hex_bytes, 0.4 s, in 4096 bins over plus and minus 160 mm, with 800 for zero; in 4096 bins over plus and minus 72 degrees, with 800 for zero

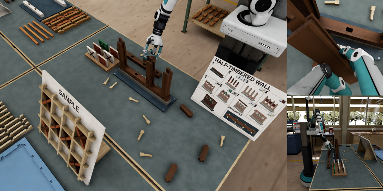R 33 846 915, -26 86 -43, -21 38 90, 52, tips 0 28 99, 23 -6 150, 25 32 156, -22 25 155, -17 -6 148. Base. Camera 1007, -1 81 59, 100 1 0

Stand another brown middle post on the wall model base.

B3B5D072A9D4960A7CC30800800800800800800800800800800800800800800800800800800
